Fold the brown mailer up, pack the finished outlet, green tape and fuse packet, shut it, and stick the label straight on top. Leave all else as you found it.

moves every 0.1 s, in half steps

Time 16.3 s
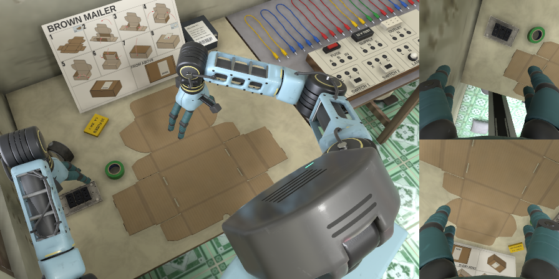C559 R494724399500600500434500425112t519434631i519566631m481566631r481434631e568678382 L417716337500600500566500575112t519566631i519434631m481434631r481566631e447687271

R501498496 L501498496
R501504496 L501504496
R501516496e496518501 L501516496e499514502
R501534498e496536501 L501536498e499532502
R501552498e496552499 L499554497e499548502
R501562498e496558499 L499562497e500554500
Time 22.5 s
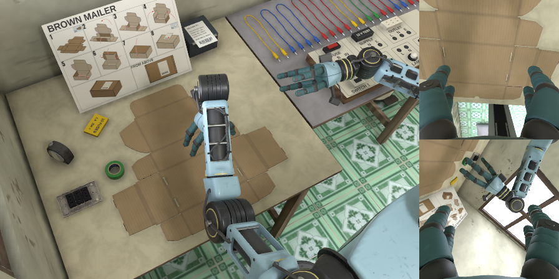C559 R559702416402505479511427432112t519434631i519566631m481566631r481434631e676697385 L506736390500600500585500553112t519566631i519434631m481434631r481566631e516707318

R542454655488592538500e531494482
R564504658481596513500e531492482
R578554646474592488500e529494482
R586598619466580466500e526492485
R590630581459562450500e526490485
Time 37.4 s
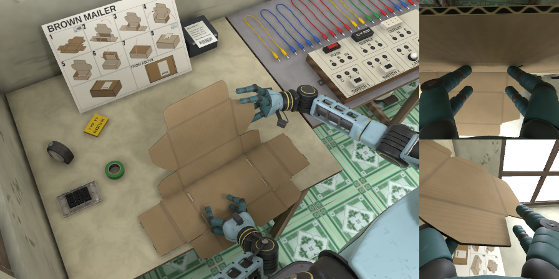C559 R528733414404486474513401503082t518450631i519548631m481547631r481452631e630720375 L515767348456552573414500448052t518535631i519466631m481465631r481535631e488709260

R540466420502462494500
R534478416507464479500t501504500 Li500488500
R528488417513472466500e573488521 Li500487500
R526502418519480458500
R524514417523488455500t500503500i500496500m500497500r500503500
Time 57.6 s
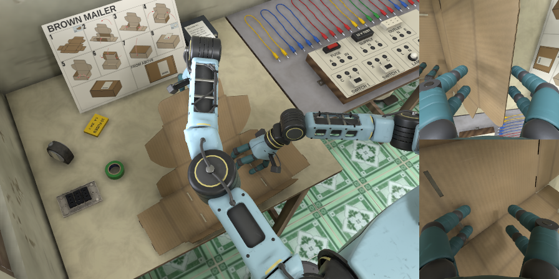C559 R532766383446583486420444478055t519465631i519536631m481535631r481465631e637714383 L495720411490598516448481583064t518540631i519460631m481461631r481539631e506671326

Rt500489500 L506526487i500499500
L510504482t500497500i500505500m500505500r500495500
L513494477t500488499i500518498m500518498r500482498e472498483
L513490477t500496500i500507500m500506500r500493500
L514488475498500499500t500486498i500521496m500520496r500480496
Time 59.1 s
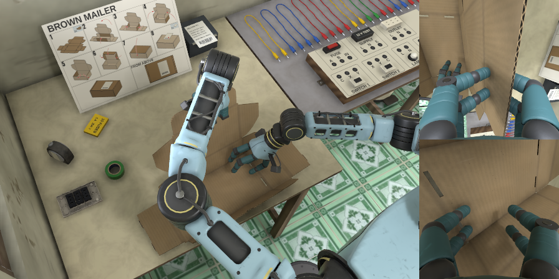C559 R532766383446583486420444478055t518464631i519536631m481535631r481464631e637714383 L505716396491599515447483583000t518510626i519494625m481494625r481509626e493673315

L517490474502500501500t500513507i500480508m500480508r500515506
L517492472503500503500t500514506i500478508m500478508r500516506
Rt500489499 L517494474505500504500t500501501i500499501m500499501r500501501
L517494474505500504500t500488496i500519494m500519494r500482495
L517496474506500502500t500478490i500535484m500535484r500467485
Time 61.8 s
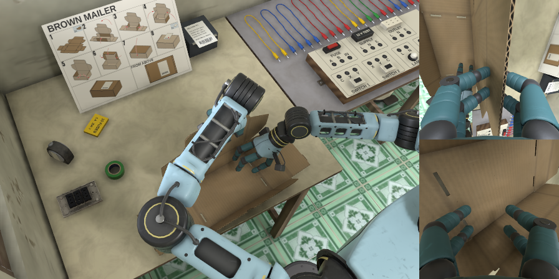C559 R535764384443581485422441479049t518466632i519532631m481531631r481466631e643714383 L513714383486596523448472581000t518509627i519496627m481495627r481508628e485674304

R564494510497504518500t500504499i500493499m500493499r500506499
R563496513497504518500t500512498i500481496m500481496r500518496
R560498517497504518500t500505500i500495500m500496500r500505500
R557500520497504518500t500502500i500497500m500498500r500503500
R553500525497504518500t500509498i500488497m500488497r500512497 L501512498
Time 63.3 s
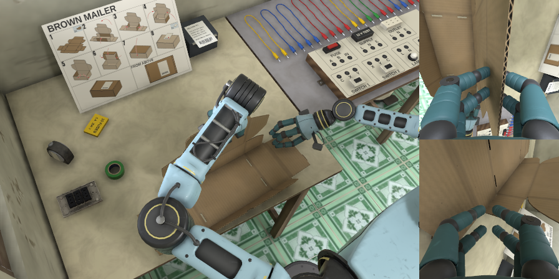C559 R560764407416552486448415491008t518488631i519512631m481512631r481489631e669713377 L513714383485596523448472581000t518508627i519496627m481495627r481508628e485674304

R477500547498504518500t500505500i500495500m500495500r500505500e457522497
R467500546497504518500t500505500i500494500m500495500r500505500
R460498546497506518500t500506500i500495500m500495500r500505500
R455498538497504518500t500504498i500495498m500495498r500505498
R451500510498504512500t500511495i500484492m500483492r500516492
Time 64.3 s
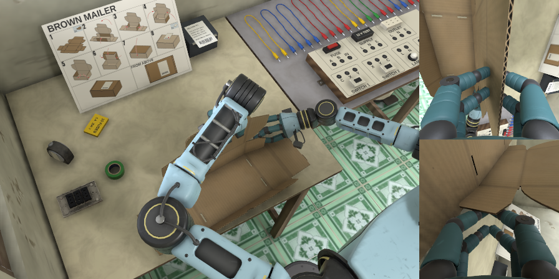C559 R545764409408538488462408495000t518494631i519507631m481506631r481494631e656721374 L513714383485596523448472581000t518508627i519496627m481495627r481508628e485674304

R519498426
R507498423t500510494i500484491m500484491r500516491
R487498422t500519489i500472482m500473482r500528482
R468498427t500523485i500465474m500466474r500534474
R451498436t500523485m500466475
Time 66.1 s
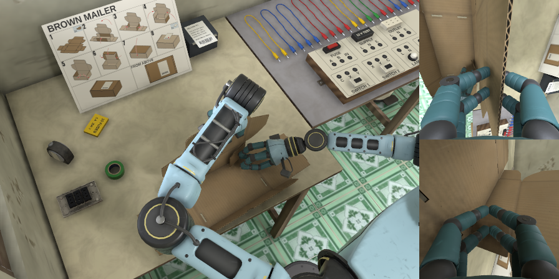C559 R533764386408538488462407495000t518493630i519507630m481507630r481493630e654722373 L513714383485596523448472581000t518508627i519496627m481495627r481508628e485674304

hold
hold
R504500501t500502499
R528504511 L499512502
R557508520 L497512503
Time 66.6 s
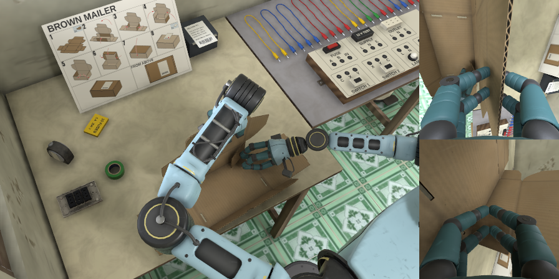C559 R535764387408538488462408495000t518493630i519507630m481507630r481493630e655722373 L513714383486596523448472581000t518508627i519496627m481495627r481508628e485674304

R591508531501494496500 L496512505
R616504532502486492500 L496512505
R629496530504478487500 L496512505r500472481
R634490519505468483500i500497499e579444514 L496512505
R629488488507456479500m500497499e569438520
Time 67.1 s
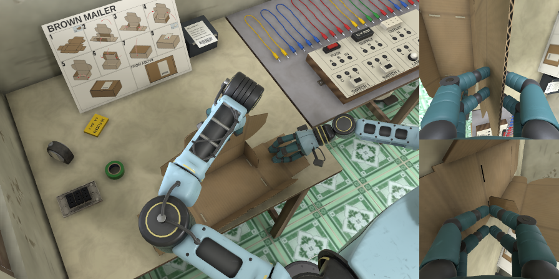C559 R560764392414546478456411487000t518494630i519507630m481507630r481493630e671716372 L512714384486596523448473581000t518508627i519496627m481495627r481508628e485674305

R621488454507448477500r500503499e562436517
R606492422507450479500e558442508
R594496401505458483500
R572502390502472488500
R543508390
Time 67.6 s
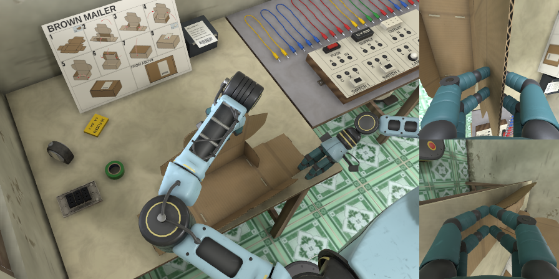C559 R581764375430557458451418470000t518494630i519507631m481507630r481494630e684704373 L512714384486596523448473581000t518508627i519496627m481495627r481508628e485674305

R498516407
R458518434
R436506478500498500500
R434490517i500496499
R438476545t500502500
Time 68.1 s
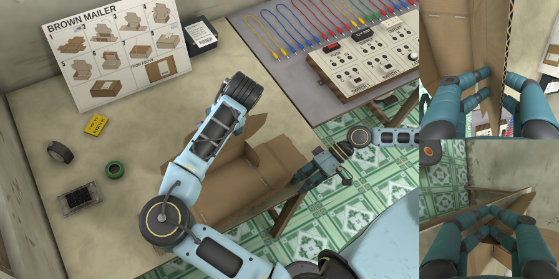C559 R572765368431557456451418469000t518493630i519507631m481507630r481494630e681708373 L512714384485596523448473581000t518508627i519496627m481495627r481508628e485674305

R438470556
R429470547m500497499r500504498
R418476529
R410490507e424524522
R411504491i500496498
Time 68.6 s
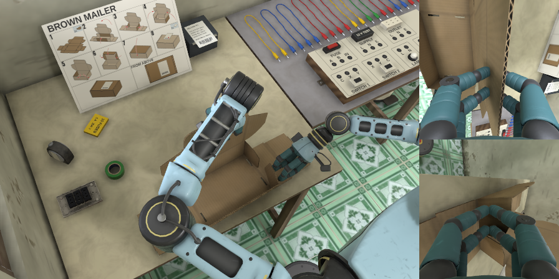C559 R556761375431557456451418469000t518493631i519507631m481506630r481494630e668713377 L512714384485596523448473581000t518508627i519496627m481495627r481508628e485674305

R422516480
R438522476i500497498r500503499
R460518481
R481510488
hold
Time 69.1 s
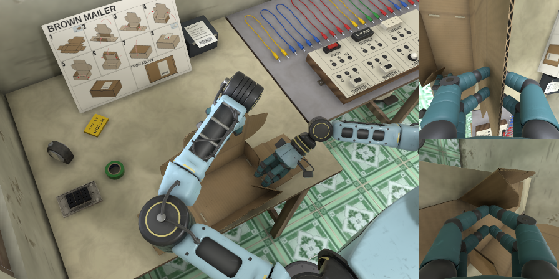C559 R546764371431558456451418469000t518493631i519506630m481507630r481493630e657717378 L512714384485596523449473581000t518509627i519496627m481495627r481508628e485674305

hold
hold
R525490506
R548480519
R567476548
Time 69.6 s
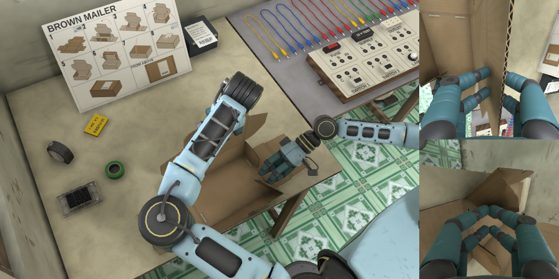C559 R551762373431558457451418469000t518493631i519507630m481507630r481493630e660716378 L512714384486596523449473581000t518509627i519496627m481495627r481508628e485674305

R570482576 L500512500
R571490600 L496512507496500499500
R575498607 L489510515495500496500
R585502604 L485510522493500496500
R596504595 L484508524491500495500
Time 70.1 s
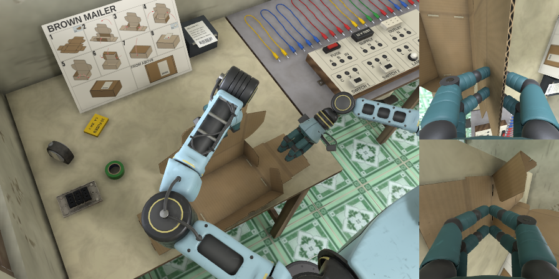C559 R567761393431557456451418469000t518494631i519507630m481507630r481493630e668711379 L511714387487597521448476582000t518509627i519496627m481495627r481508628e486674307

R602506584e532474504 L484506524489500495500
R598510575e526476504 L485502521492500493500
R576524557 L481496509496500492500
R551534537 L476490495503502490500
R524530516r500504499 L471484485507500490500
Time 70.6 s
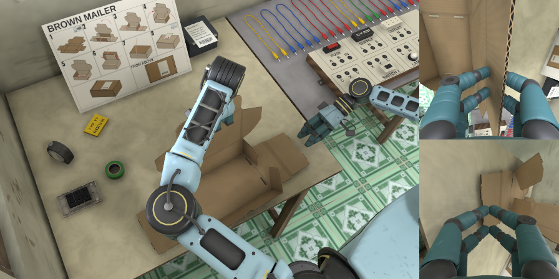C559 R584765407431557456452418470000t518494631i519507630m481507630r481493630e673708379 L507713390493598517447482583000t518508627i519495627m481495627r481508628e488673309

R510516503 L471480478508500488500
L471480478508500488500
Rr500504498 L472484481508500488500
L474484482508500488500
R501500498 L474486483508500488500
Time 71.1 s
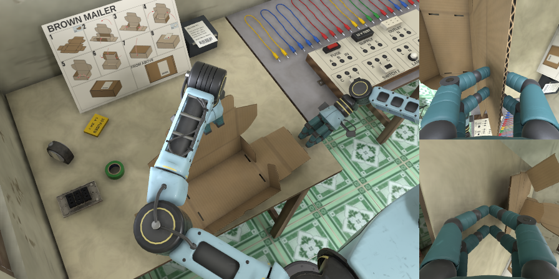C559 R584767407431557456451418469000t518494631i519507630m481507630r481494630e672708379 L501709386501598522445482582000t518508627i519495627m481495627r481508628e484674302

L479488485
hold
hold
hold
hold
R481502486
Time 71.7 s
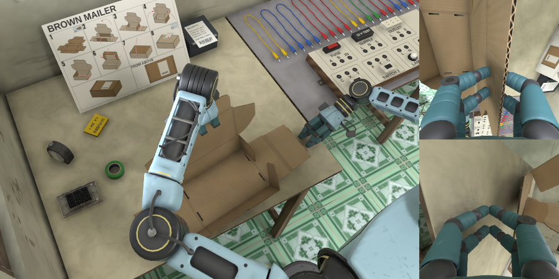C559 R584767407431558456451418469000t518494631i519507630m481507630r481494630e672708379 L499708385503597523445482581000t518508627i519495627m481495627r481508628e482674299

R462502475r500503499
R449492467t500499499i500500499m500500499r500500499
R449478467t500500501i500500501m500500501r500499501
R458466472t500500499i500499499m500499499r500501499
R467458477501500498500t500504497i500494496m500494496r500507496 L503502499
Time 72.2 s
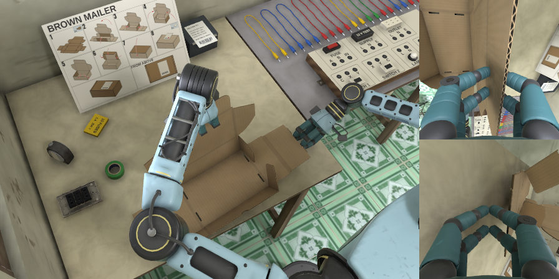C559 R576764402431558456451418469000t518493631i519507631m481507630r481493631e670710379 L499708385503597523445482581000t518509627i519496627m481495627r481508628e482674299

R476458482t500501498i500497497m500497497r500504497 L511508504499500502500i500523485m500525483
R480462483503500497500t500494501i500505501m500505501r500495500 L521514507498500506500e508496515
R480468483503500497500t500487502i500513502m500514502r500487501 L528518511497500510500
R479470485503500497500m500514502r500487501 L530520511496500511500
R478472485503500497500i500510501m500513502r500491501 L532522512495500511500
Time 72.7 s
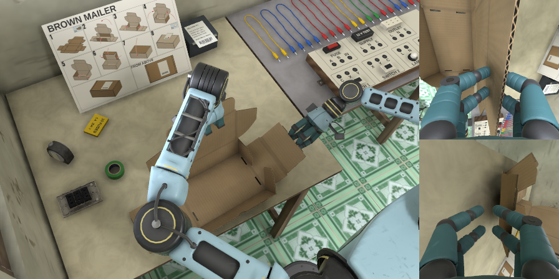C559 R571757399432560457449420468016t518483631i519515631m481515630r481484631e671708381 L503711387498598521446481582000t518509627i519496627m481494628r481508628e484673303

R476472484502500494500t500494500i500508500m500513501r500493500 L530522511495500511500
R474474482502500494500t500495500i500506500m500512501r500494500 L530522511495500511500
R476474482504500495500m500510500r500496500 L529522509496500511500
R474476482504500495500 L522518505
R476478484m500503500e488492513 L513518504
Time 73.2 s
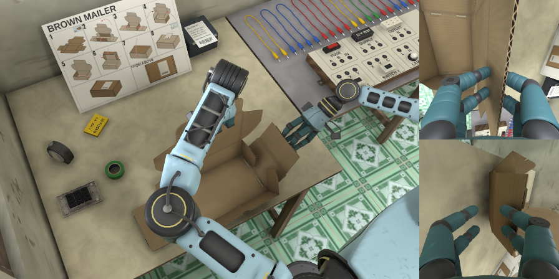C559 R566752396434563459446423466031t518476631i519524631m481528631r481476631e669706382 L508714389490598518448480583000t518509628i519496627m481495627r481508628e488673309

R482486490t500501500i500499500m500500501r500501500 Lt500484492r500474483
R491492495501500498500i500499500m500499501
R498498499m500498500
Rm500498500 L506516500
hold
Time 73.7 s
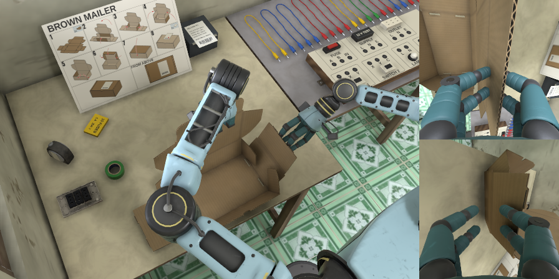C559 R564750394435565460445424466030t518477631i519523631m481525631r481477631e668705384 L508714390489598518448479583000t519509628i519496627m481495627r481508628e488673309

Rm500499500
Rm500499500
Rm500499500
hold
R502500501m500499500
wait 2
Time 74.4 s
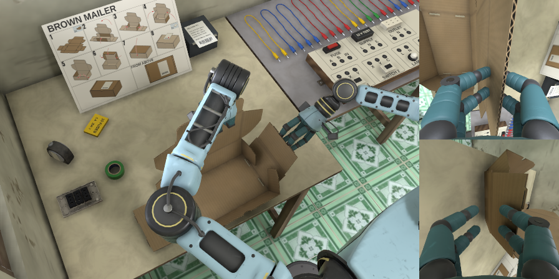C559 R564750394435565460445424466030t518477631i519523631m481523631r481477631e668705384 L508714389489598518448479583000t519509628i519496627m481495627r481508628e488673309

R490496505499502502500t500497500i500503500m500503500r500497500 L506514500
R479490508499502504500t500494500i500506500m500507500r500494500 L506512500499500502500
R468486509496504505500t500493500i500507500m500510500r500493500 L506510500501500503500
R464486508496504505500i500506500m500510500 L506508500503500503500
R463488499496504505500m500508500r500497500
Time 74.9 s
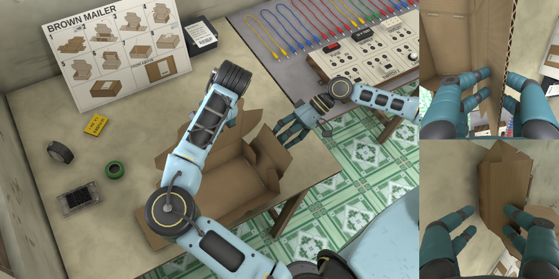C559 R559748396433562460446422468043t518470631i519530631m481530631r481471631e665707384 L509714390488597519448477582000t519509628i519496627m481495627r481508628e488673309

R462490488t500495500i500506500m500511500r500494500
R462492482499502504500t500495500m500511500r500494500
R461494477498500506500i500504500
R460496475498500506500t500498500
R462500475498500506500t500495500i500505500m500508500r500495500
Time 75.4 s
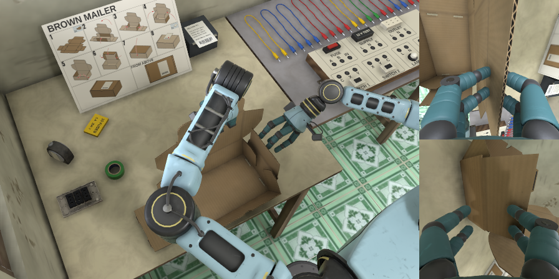C559 R550746392431559459449420470054t518465631i519535631m481540631r481465631e659709385 L509714390488597520448477582000t518509628i519496627m481495627r481508628e488673309

R462504475498500506500
R461508477
R462514475501500498500m500503500
R463516478505500489500m500501500
R467518479510500480500m500499500
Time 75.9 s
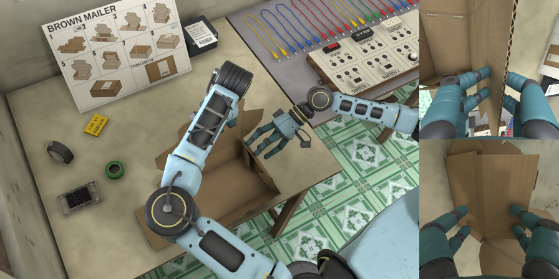C559 R542749387432561459448420470062t518461631i519539631m481546631r481461631e653711384 L509714390488597520448477582000t518509628i519496627m481495627r481508628e488673309

R471518480514500475500
R478516485517500472500m500496500
R483516488518500470500m500496500
R488514492518500470500m500496500
R490514493518500470500
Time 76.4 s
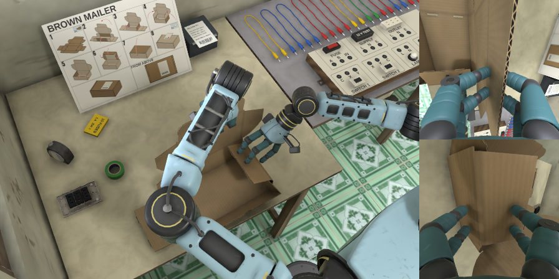C559 R538753385445577467433436461063t518461631i519540631m481541631r481461631e644709387 L509714390488597520448477582000t518509628i519496627m481495627r481508628e488673309

R491512495518500470500
R493510496516500476500
R502500501506500494500m500498501
R513490506495502511500t500504500i500495500m500494500r500504500e527498502
R529482509486506525500t500506500i500490500m500490500r500510500
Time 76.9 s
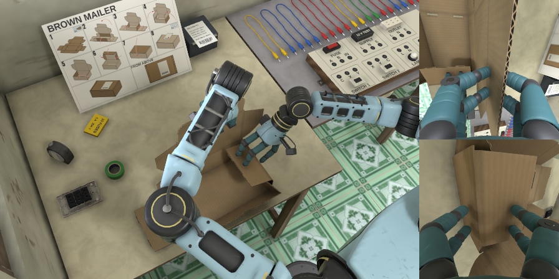C559 R538753385451582471429443459059t518463631i519538631m481539631r481463631e640706389 L509714390488597520448477582000t518509628i519496627m481495627r481508628e488673309

R539478508485512529500t500516497i500476496m500475496r500524496
R554482500488522526500t500525493i500462488m500463488r500537488
R566486491492530518500t500500501i500500501m500501500r500498500
R574490483493538515500i500514503m500513503r500486503
R575490482496540513500t500488503i500524506
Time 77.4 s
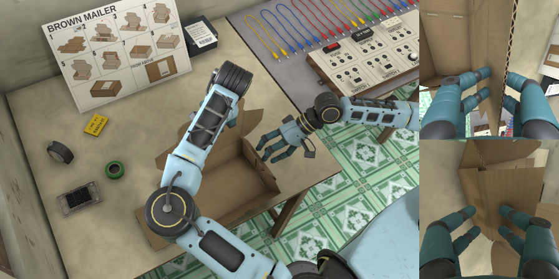C559 R550749384434572477433430476038t518471631i519525630m481526630r481475630e659707386 L509714390488597520448477582000t518509628i519496627m481495627r481508628e488673309

R573490481496538511500i500517502
R564492482496534511500i500512501
R544494487496522507500 Li500523484m500524484
Ri500503500
R508498496499504502500i500500501
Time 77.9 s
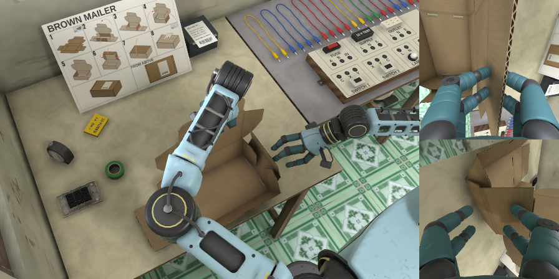C559 R560748382427567489433426490054t518469631i519539632m481531631r481469631e675703381 L509714389488597520448477582000t518509628i519496627m481495627r481508628e488673309

Ri500498500
Ri500496500
Ri500495499
R500500500i500495499
Ri500495499
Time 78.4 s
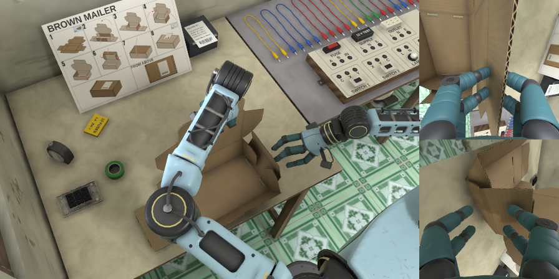C559 R560748382427567489434426490049t518469631i519534631m481531631r481469631e676703381 L509714390488597520448477582000t518509628i519496627m481495627r481508628e488673309

Ri500496500
Ri500496500
R501500498500502500500t500498500i500499500m500502500r500498500
R503502490501512498500i500501500
R505502483501524498500t500495500i500505500m500505500r500495500
R507504477501534498500i500506500
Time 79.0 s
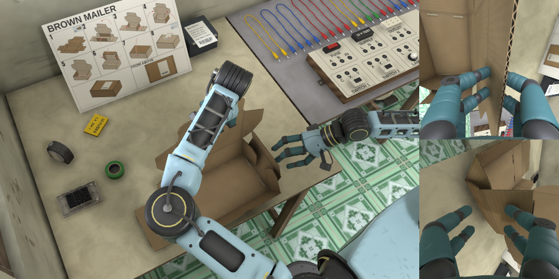C559 R560748381427568494433426494049t518466631i519532631m481533631r481467631e676704380 L509714390488597520448477582000t518509628i519496627m481495627r481508628e488673309

R507502477500538500500i500506500
R505502476500540500500i500505500
R505502476500538500500t500497500i500508500m500504500r500496500 L501510498
R505502478500538500500i500508500
R505502478500538500500
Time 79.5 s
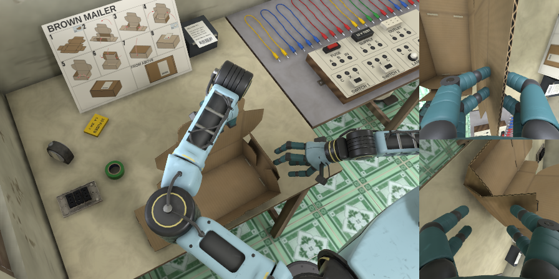C559 R561749377428568513433427512062t518462631i519540631m481538631r481462631e677711373 L509714390488597520448477582000t518509628i519496627m481495627r481508628e488673309

R505502478500540500500
R505502476500540500500t500495500i500506500m500505500r500495500
R505502476501540498500
R505504476501538498500i500505500
R500504475499538497500i500502500
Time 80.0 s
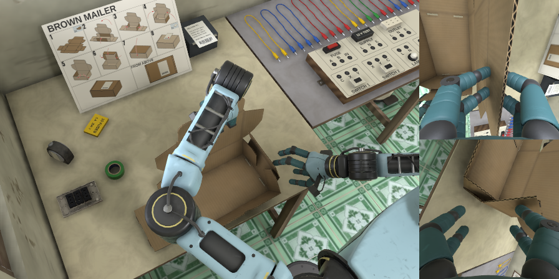C559 R563749373435568533439427531074t518457631i519547631m481543631r481457631e674721363 L509714390488597520448477582000t518509628i519496627m481495627r481508628e488673309

R494504473499536497500t500496500i500504500m500504500r500495500
R488506471497534495500m500504500e445544455
R482506469497532495500
R480506471497532495500i500501500
R479506473499534497500i500499500
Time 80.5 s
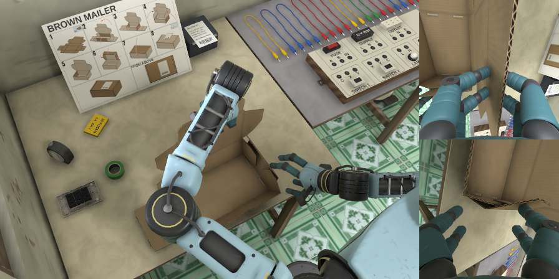C559 R560751367446570547447429547082t518453631i519551631m481546631r481453631e663731353 L509714390488597520448477582000t518509628i519496627m481495627r481508628e488673309

R481504475501536498500i500498500
R484502478502536501500i500497500
R485502481502536501500i500496500
R484502483503532503500t500504500i500494500m500496500r500504500
R488502490505512506500i500494500
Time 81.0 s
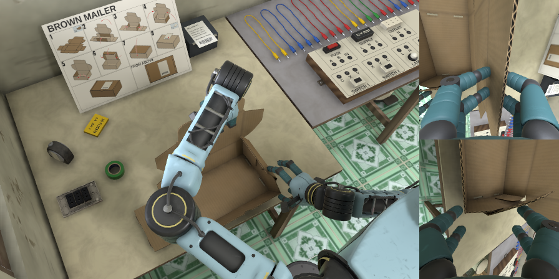C559 R557751363460570559461428558079t518454631i519549631m481546631r481453631e651736342 L509714390488597520448477582000t518509628i519496627m481495627r481508628e488673309

R490502497507490511500i500494500
R494502505508474513500t500505500i500490501m500492500r500509500
R496502507508468513500t500512500i500481500m500482499r500519499 L503510499
R496502507508466513500t500514499i500478499m500478498r500522498e555478551
R496502507508464513500t500512499i500481498m500482498r500517498e555474553
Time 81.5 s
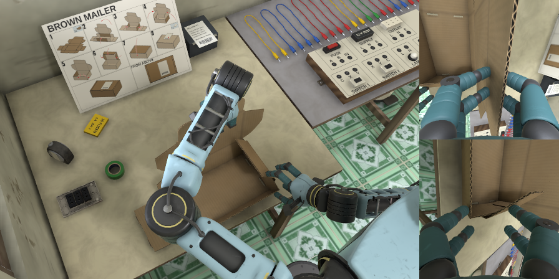C559 R555751364447563557460422549052t518465631i519534631m481529630r481471630e657734347 L509714389488597520448477582000t518509628i519496627m481495627r481508628e488673309

R498502508508464513500t500503500i500494500m500497500r500503500
R497502510508464513500t500508500i500493499m500496500r500504500
R495502509508464513500t500508499
R495502509508464513500t500507499m500497500r500503500
R495502509508464513500t500504500i500497500
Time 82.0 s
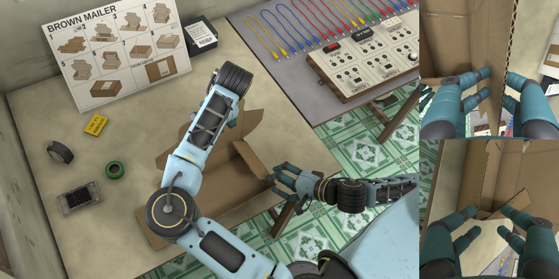C559 R553752365428554544457416533033t518475630i519525630m481520630r481479630e668727357 L509714389488597520448477582000t518509628i519496627m481495627r481508628e488673309

R495502509508464513500m500501500
R495502509508464513500t500499501i500502501m500504501r500496501
R495502511508466513500t500493500i500507500m500510501r500490501 L501510496
R495502511508466513500t500490500i500510500m500513501r500487501 L505510491500500500500
R493502510508466513500t500491501 L509510484502500501500
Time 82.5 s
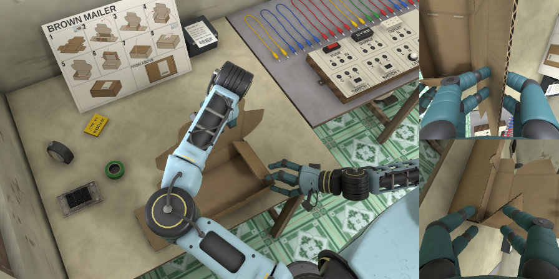C559 R552752367414544527459410517043t518470631i519530631m481528631r481472631e674720364 L509714389488597520448477582000t518509628i519496627m481495627r481508628e487673308

R493502508508464515500t500494500i500507500 L513510479503500503500
R493502508508468513500 L513510477503498503500
R496502507506478508500t500498500i500503501 L513510477503500503500
R498502506505488506500t500499500 L513510479
Rt500501500i500499500m500498500r500502500 L509510486502500501500
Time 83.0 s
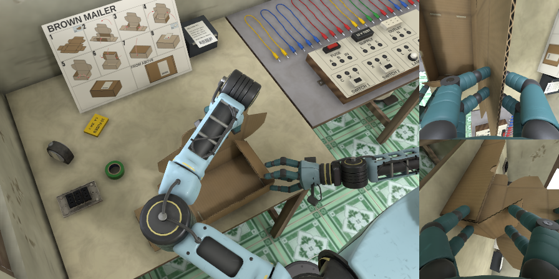C559 R551752367407536511464407505057t519464631i519537631m481534631r481467631e676715370 L512714385486596523449473582000t518509628i519496627m481495627r481508628e485674305

Rt500506499i500491499m500492499r500508499
Rt500510499i500484498m500485498r500515498
Rt500512499i500481497m500484497r500516497
Rt500507500i500489499m500494499r500508499
Rt499500500i500499500m500504500r500498500 L501510498
